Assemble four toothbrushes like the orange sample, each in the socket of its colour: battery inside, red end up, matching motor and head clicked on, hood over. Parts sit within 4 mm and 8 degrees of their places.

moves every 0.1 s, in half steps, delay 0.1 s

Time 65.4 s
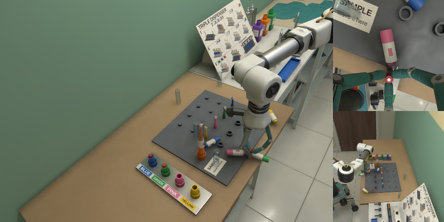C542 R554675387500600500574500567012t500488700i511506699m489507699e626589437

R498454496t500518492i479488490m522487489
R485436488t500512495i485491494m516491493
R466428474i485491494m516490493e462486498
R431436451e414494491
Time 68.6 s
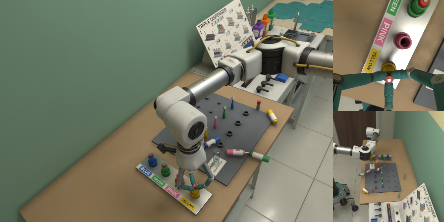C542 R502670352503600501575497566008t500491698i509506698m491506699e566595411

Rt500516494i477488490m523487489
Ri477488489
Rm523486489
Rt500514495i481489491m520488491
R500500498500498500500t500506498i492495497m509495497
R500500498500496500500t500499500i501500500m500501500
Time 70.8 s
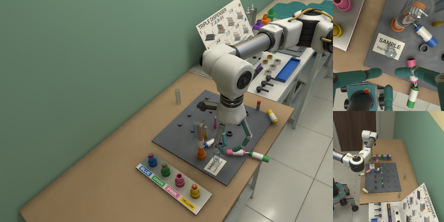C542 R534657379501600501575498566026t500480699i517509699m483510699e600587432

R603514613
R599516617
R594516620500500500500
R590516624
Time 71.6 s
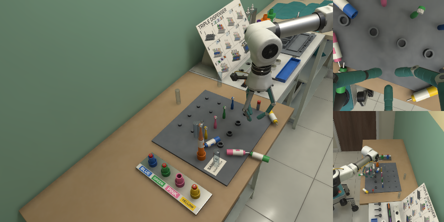C542 R565663420501600500575499566026t500480699i517509699m483510699e649582436

R566512625502500502500e574490479
R559512612e558494482
R547510591e542500486
R535506568
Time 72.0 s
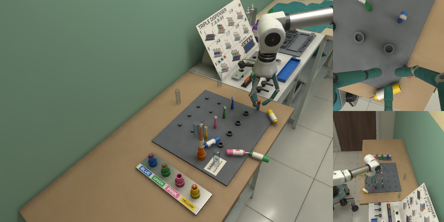C542 R575666441500600500575500566026t500480699i517509699m483510699e662580433

R522504542
hold
hold
hold
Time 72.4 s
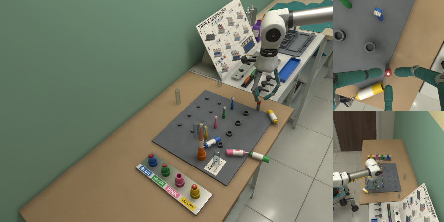C542 R579667449500600500575500566026t500480699i517509699m483510699e665579431

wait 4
R500496496
hold
hold
R500510496498502500500
R500524496498502502500
R500532496
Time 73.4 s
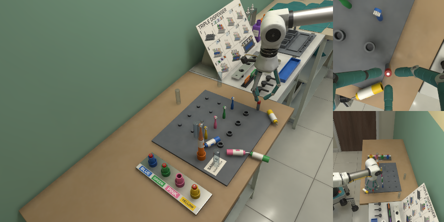C542 R578667449500600501575500566026t500480699i517509699m483510699e665579431

R500530496
R500518496
hold
hold
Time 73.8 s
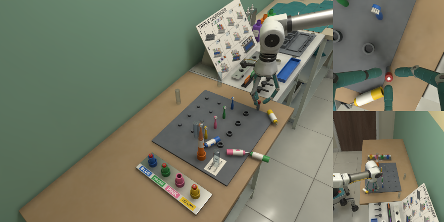C542 R578672448499600500576501565026t500480699i517509699m483510699e665580432

hold
hold
R502498498500498500500t500505500i496498500m504498500
R502498498500496500500
Rt500505500i496498500m504498500
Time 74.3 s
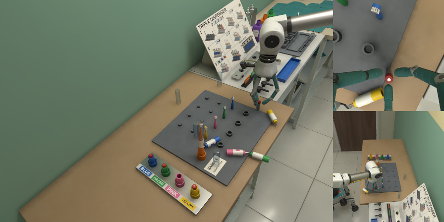C542 R578673448499600500575501566021t500483699i515508700m485509699e665580432

Rt500505500i496497500m504498500
Rt500504499i494497498m505497498
R502492496t500516494i480489491m520488491
R501470488t500502499i497498499m503498499
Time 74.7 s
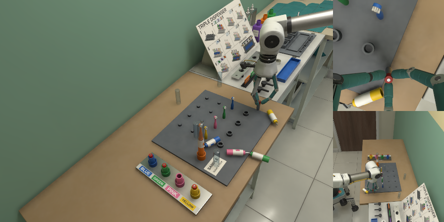C542 R578673448499600499575501567011t500489699i510506699m490506699e665580432

R499448474t500509497i488493496m512493496
R495436433t500518493i478487490m522487490
R491440391t500523490i471483485m529483485
R488454356t500521491i473484486m527485486e502504500
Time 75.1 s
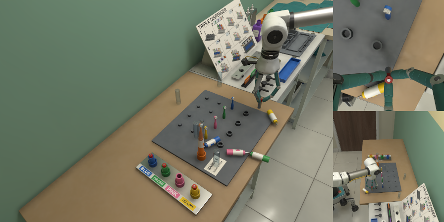C542 R578666443499600500575501567008t500490698i509505699m491506698e666579431

R484470338t500519492i474485487m525485487
R477482333t500519493i474484487
R467490334i473484486m526484487
R452492338
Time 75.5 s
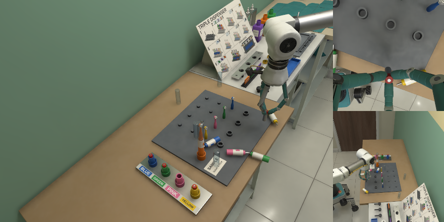C542 R575661417499600500575501567008t500491698i509505699m491506698e664580432

R435492345498502500500
R418492353
R403490364i474485487m525485488
R388492376e315524501
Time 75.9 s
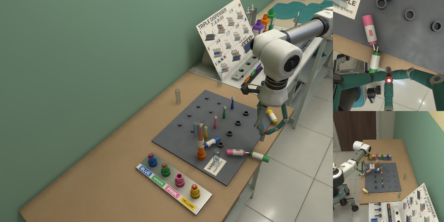C542 R564660392499600500575501566008t500491698i509505699m491506698e644583437

R374490391
R363490408
R353490423
R347492438t500518493i475485487
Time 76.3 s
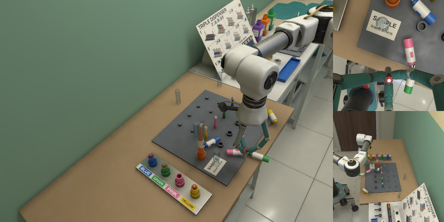C542 R543659374500600499575500566008t500491698i509505699m491506698e612587435

R342492452
R337492461500502502500
R338492470e378498431
R350492477
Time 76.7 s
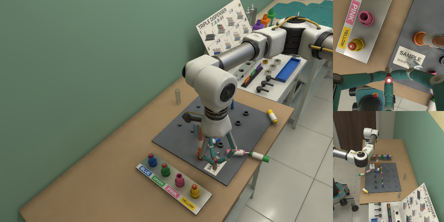C542 R517658366500600499576500565008t500491698i509505698m491506698e586589426

R365492482
R393494489
R420494494
R452496497
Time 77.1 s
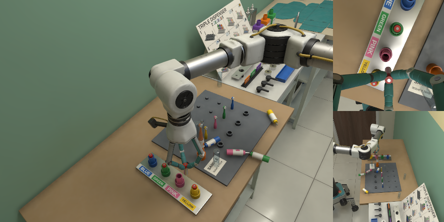C542 R495657363501600499576500565008t500491698i509505698m491506698e570588414

hold
Rt500519493i474484487
hold
R502498496
hold
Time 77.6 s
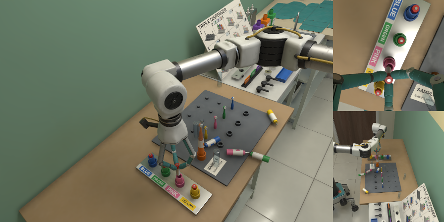C542 R490657364500600499576501565008t500491698i509505699m491506698e566588411

R502498496502500500500
R502500498t500518493i475485487
R502512498504500496500
R500526498507500495500
R500542496
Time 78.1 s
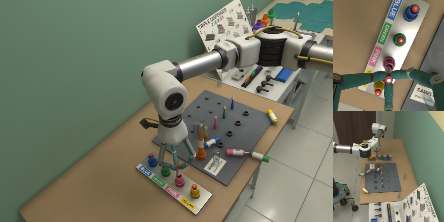C542 R490658364500600500576500565008t500491698i509505698m491506698e566588411

R500548498504500496500
R502552498
R502550498
R502538496
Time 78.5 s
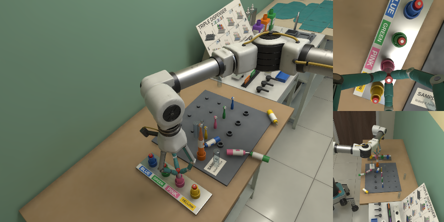C542 R490665364503600503576496565008t500491698i509505698m491506698e564591409

hold
hold
hold
Ri474485487m526485487
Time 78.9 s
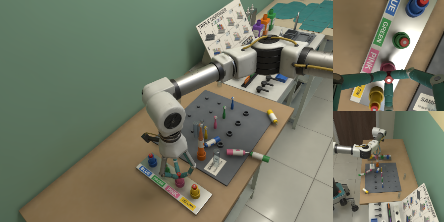C542 R490670364503600503576496565008t500491698i509505698m491506698e564593409

hold
Rt500509497i486492495m513492495
R502500498500498500500t500501500i500500501m500500501
R502500498500496500500t500499500i501500500m499500500
Rt500499500i501501500m499501500
Rt500498499i502501499m499501499
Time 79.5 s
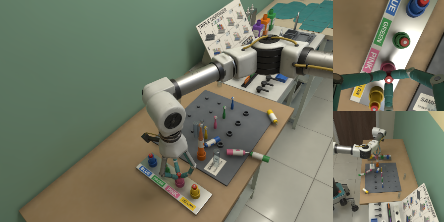C542 R490670364502600503575496566011t500489699i510506699m489506699e564593409

Rt500498499i503501500m498501499
R502486498498496498500t500490500i509505500m493504500
R502460498496490498500t500486502i512507501m489506501
R517440496493476493500m490505501
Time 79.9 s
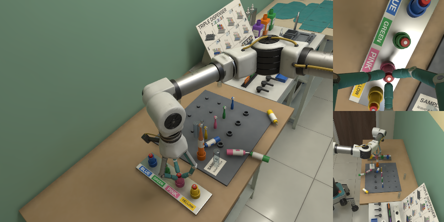C542 R490670364503600503574496567019t500484698i514508699m486508698e564593409

R541432494489460487500
R571442493484444482500t500498500
R593464493480436480500m499501500
R607484497476432481500
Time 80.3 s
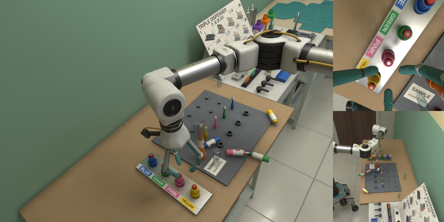C542 R496661363508600498560496580041t500473700i524513699m477513699e566590411

R611498499474432481500
R612502507472432483500
R611502515469434485500
R610504523467434487500
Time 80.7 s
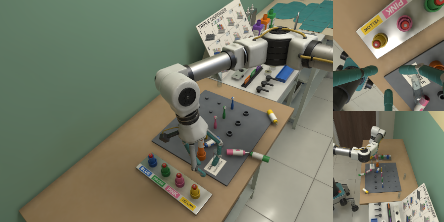C542 R514659363521597490525504597042t500472699i524513699m476514699e574592418

R610504529465436488500
R609506537463436488500
R604504545461436490500
R601504552459438492500e581504536
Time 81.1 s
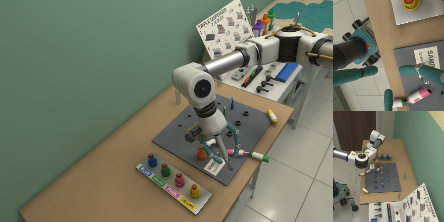C542 R533660367532593482489523597042t500472699i524513699m476514699e586595425

R597504558456438494500
R592510564454440493500
R588518567454442495500
R576532564454446497500
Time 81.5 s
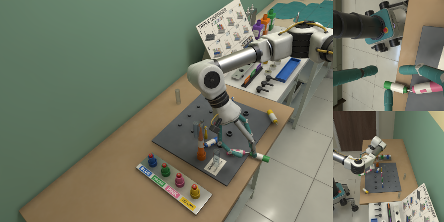C542 R550661376544586474459545579042t500472699i524513699m476514699e600596431

R559548552456450498500
R539556534462458500500
R520554518470468499500
R509540507480478500500
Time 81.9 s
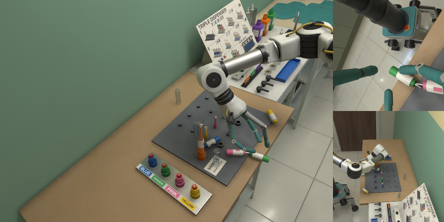C542 R561667386554577467441563550042t500472699i524513699m476514699e607599433

hold
R502508498
hold
hold
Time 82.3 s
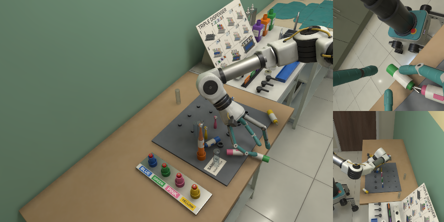C542 R562672387557574465437567538042t500472699i524513699m476514699e606602432

hold
R500518496500498500500
R501536494500496500500
R501550494
R501546494
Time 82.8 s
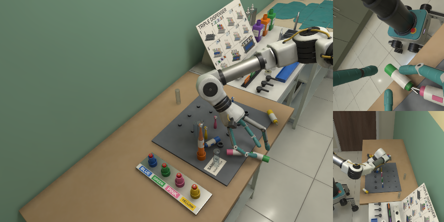C542 R562675387558574466436567538042t500472699i524513699m476514699e606603432

R500530496
hold
R502504498
hold
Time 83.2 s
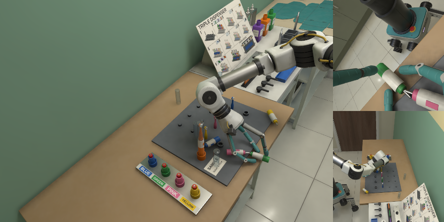C542 R562681386558574466436567537042t500472699i524513699m476514699e605605431

hold
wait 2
Ri495498501m505497501
Ri491495497m509495497
Ri491495497m509495497
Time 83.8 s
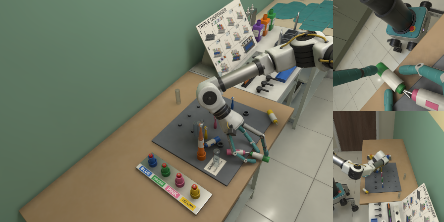C542 R562682386558574466436567537041t500472699i523513700m477513700e605605431

Ri491495497m509495497
Ri491495497m509495497
Ri491496497m509496497
hold
